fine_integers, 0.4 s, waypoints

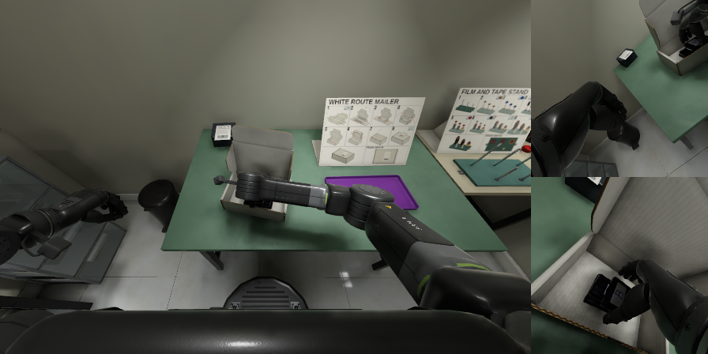R 452 37 52, 0 0 -100, 97 -22 0, 87, tips 15 -5 125, 21 97 126, 4 97 126, -12 98 122, -27 96 106. L 288 399 202, 20 -4 -98, -96 20 -21, 0, tips 15 -44 124, 21 -54 126, 4 -50 125, -12 -51 122, -27 -53 109. Base. Head 0 52. Camera 68 3 643, 62 0 -79, 0 -100 0
45247,3728,5222,24546,19556,-17,8661,1531,-451,12486,2107,9689,12554,432,9732,12567,-1237,9807,12200,-2709,9631,10640,28804,39917,20175,-18950,23258,-2449,0,1471,-4365,12385,2107,-5353,12569,438,-5041,12513,-1216,-5069,12174,-2729,-5325,10930,0,0,0,-9,8996

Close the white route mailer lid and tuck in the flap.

44966,3802,10668,24547,19548,-17,8643,1622,-422,12473,2102,9712,12550,438,9758,12566,-1232,9833,12196,-2809,9831,10540,28786,39922,20177,-18910,23224,-2482,22,1543,-4763,12314,2162,-5063,12462,460,-4903,12460,-1216,-5063,12175,-2734,-5397,10930,-1,35,1,14,8990
